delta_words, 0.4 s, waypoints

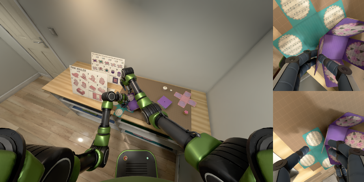R -89 684 540, 11 98 -17, 70 -20 -69, 45, tips 0 -31 145, 12 30 147, -12 31 147. L -95 721 410, 16 98 9, 84 -18 51, 0, tips 0 6 146, 12 -7 146, -12 -8 148. Base. Head 0 52. Camera 807, 0 79 62, 100 0 0

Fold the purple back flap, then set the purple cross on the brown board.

R right 13 up 13 near 2 tipaway 0 open 1t500500500i500501500m500501500 L right 5 up 37 away 5 tipaway 0t500488494i500508496m500512495 B500500500
